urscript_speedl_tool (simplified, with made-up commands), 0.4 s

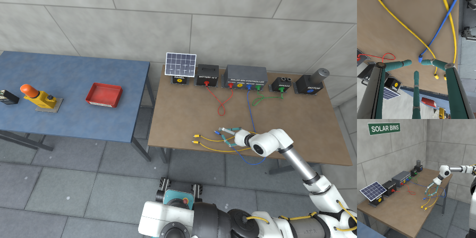R 261 885 329, -32 80 50, -83 0 -55, 32, tips 0 -22 200, 19 11 200, -20 11 199. Base. Camera 947, -1 91 42, 100 1 0

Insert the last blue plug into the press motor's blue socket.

speedl(in_tool([0.006, 0.009, 0.012, -0.01, 0.00, -0.01]), a=5)
rq_move(208)
set_thumb([0.000, 0.000, 0.000])
set_index([0.000, 0.000, 0.000])
set_middle([0.000, 0.000, 0.000])
set_base([0.000, 0.000, 0.000])
